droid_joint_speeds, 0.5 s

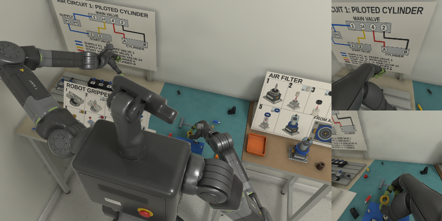R joints 1 36 -23 130 35 -58 56, 365 -92 125, 1 64 -77, 100 -1 0, 11, tips 15 29 124, 15 65 125, 6 45 63, -10 42 56, -22 42 51. L joints -41 124 21 111 48 -23 125, 531 302 271, 29 -51 -81, -87 -50 0, 96, tips 15 12 123, 21 -106 124, 4 -106 125, -13 -107 122, -28 -104 102. Torso joints 380. Base. Camera -355 -198 1159, 61 19 -77, 30 -95 0

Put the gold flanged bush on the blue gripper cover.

[-0.18, 0.05, 0.00, -0.02, -0.04, 0.19, -0.08, 1.00, 0.000, 0.000, 0.000, 0.000, 0.000, 0.000, 0.000, 0.000, 0.000, 0.000, 0.000, 0.000, 0.000, 0.000, 0.000, 0.00, 0.00, 0.00, 0.00, 0.00, 0.00, 0.00, 0.00, 0.000, 0.000, 0.000, 0.000, 0.000, 0.000, 0.000, 0.000, 0.000, 0.000, 0.000, 0.000, 0.000, 0.000, 0.000, 0.000, 0.000, 0.000, 0.000]
